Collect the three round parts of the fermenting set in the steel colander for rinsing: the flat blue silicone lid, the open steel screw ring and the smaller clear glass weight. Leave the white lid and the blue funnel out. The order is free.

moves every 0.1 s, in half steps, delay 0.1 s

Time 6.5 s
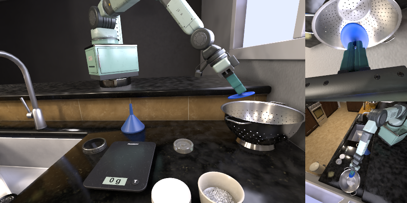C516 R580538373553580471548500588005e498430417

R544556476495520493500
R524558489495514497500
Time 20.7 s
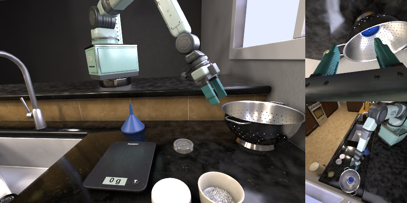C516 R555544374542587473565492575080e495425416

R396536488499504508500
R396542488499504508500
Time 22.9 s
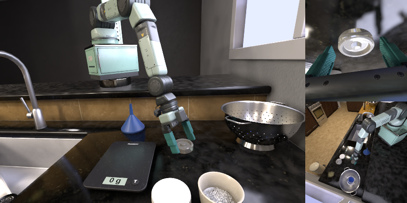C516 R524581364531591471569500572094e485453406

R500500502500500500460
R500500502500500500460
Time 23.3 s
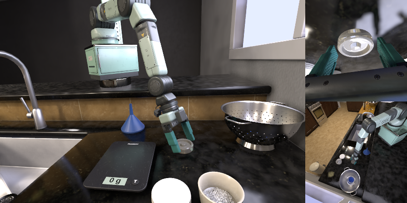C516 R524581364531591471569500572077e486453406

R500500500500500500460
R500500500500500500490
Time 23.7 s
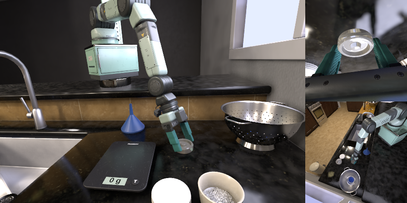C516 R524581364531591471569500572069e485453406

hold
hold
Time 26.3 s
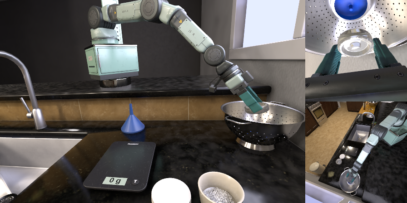C516 R589551368552577463558500581069e507453426

R498526500
R500554500
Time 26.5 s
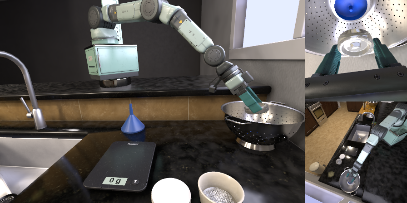C516 R589551368552577463558500581069e507453426

R498570500
R500562498
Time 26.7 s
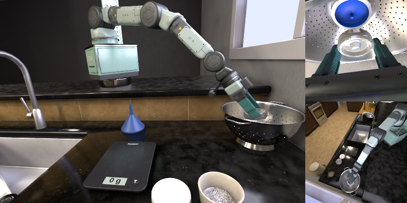C516 R589558369552577463558500581069e506459427

R500550500
R500534500
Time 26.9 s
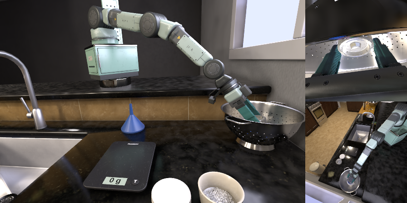C516 R588564368552577463558500581069e504469428

R500514500
R500506498
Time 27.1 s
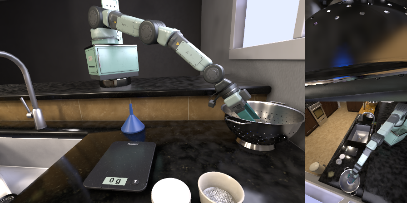C516 R588567368552577463558500581069e503475429

hold
hold
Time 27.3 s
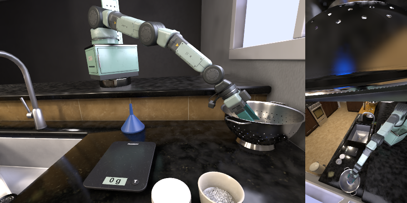C516 R588567368552577463558500581069e502477429

R500500500500500500514
hold
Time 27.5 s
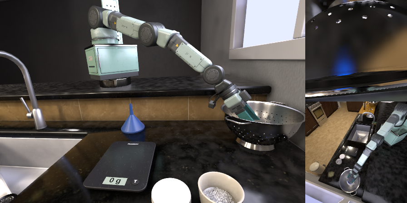C516 R588567368552577463558500581069e502477429

hold
hold
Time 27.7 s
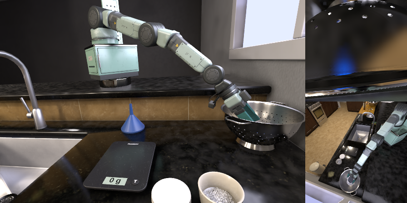C516 R588567368552577463558500581083e502477429

R500496502
R497478505
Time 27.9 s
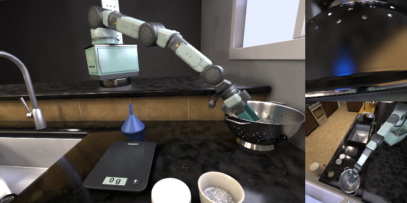C516 R588567368552577463558500581083e502477429

R491456508
R480434514
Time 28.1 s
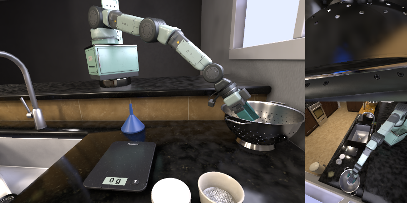C516 R588565369552576463558500581083e503473428

R471422520500500500506
R464412525
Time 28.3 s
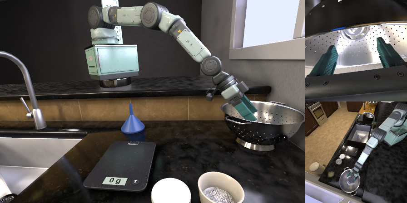C516 R586557370553576462558500581083e506460427

R461412530500500502511
R459414530
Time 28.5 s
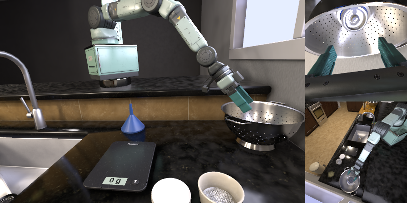C516 R582548373553576462558500581094e508446427

R461420530
R465430529
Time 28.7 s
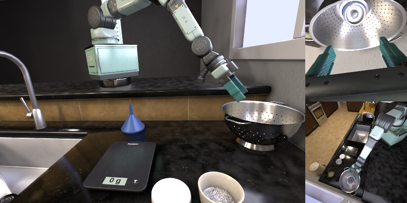C516 R578540376552576462558500581094e508433429

R468444526
R471466520
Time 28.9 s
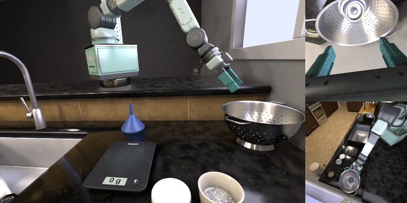C516 R574533379552576462558500581094e507423431

R479484516
R488496510
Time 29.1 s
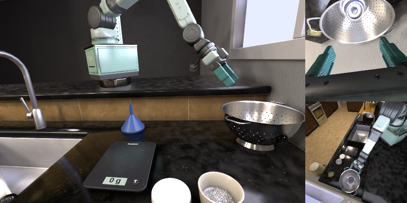C516 R571530381552577462558500581094e506417432

hold
hold
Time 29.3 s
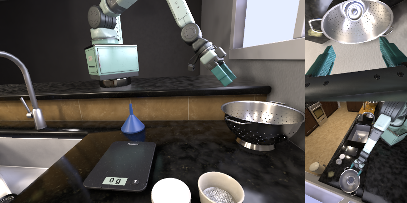C516 R570529382552577462558500581094e506416433

hold
hold
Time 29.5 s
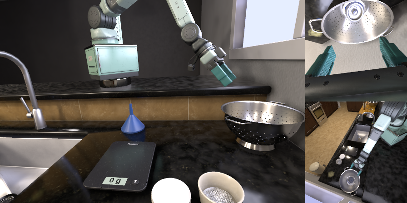C516 R570529382552577462558500581094e506416433

hold
hold
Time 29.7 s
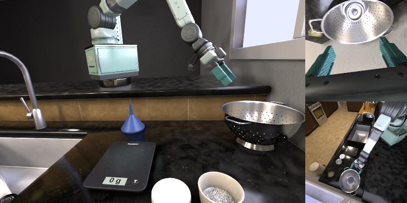C516 R570529382552577462558500581094e506416433

hold
hold
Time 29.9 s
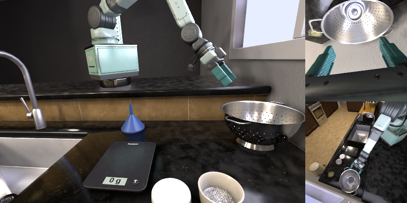C516 R570529382552577463558500581094e506416433

hold
hold
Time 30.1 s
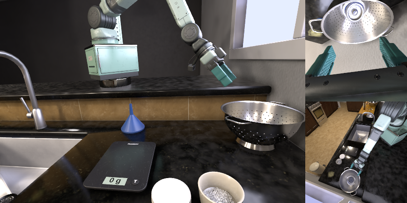C516 R570529382552577463558500581094e506416433

hold
hold
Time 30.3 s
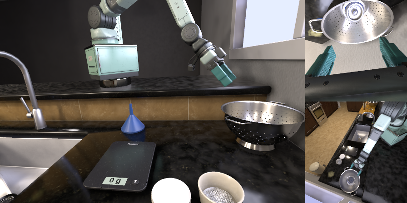C516 R570529382552577463558500581094e506416433

hold
hold
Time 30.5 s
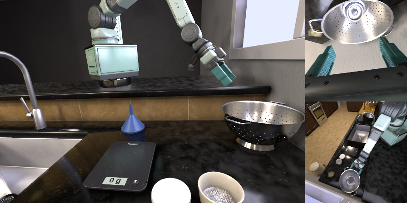C516 R570529382552577463558500581094e506416433

hold
hold
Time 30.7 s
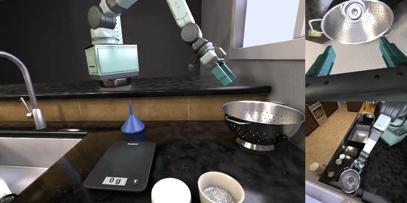C516 R570529382552577463558500581094e506416433

done
